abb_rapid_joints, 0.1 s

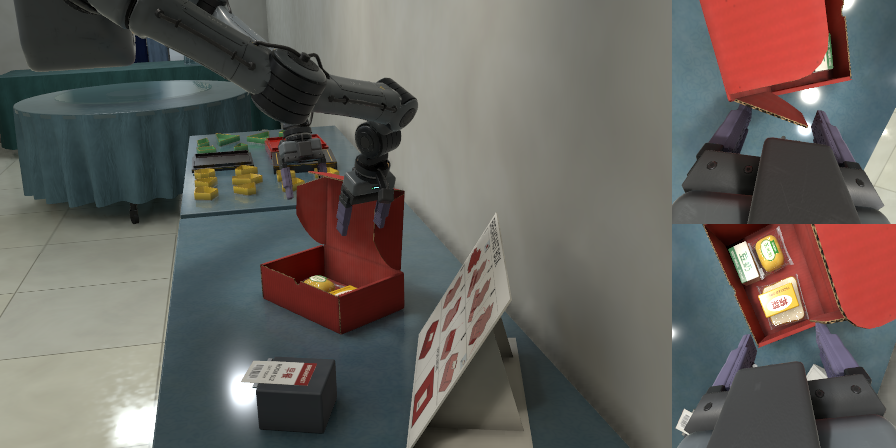R joints 55 18 -73 64 -70 -11 19, 497 -41 999, -10 36 -93, 97 25 0, 78. L joints 75 53 -116 94 -37 5 44, 445 252 1000, 4 -37 -93, -100 -9 -1, 78. Torso joints 668. Base. Camera 107 -1515 1479, 21 93 -30, 97 -24 -4
T_ROB_R: MoveAbsJ [54.6,18.5,-72.8,64.0,-69.6,-11.0,19.2], vmax, fine, tool0;
T_ROB_R: g_MoveTo 77.6;
T_ROB_L: MoveAbsJ [75.3,52.8,-115.7,93.7,-37.4,4.7,43.7], vmax, fine, tool0;
T_ROB_L: g_MoveTo 77.8;
Set_torso [668.4];
Set_base [0.0,0.0,0.0];

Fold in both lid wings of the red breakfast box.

T_ROB_R: MoveAbsJ [57.1,14.5,-75.5,58.4,-71.4,-7.6,10.9], vmax, fine, tool0;
T_ROB_L: MoveAbsJ [76.7,48.9,-116.7,90.6,-39.8,8.6,37.2], vmax, fine, tool0;
Set_base [0.1,-0.1,0.0];
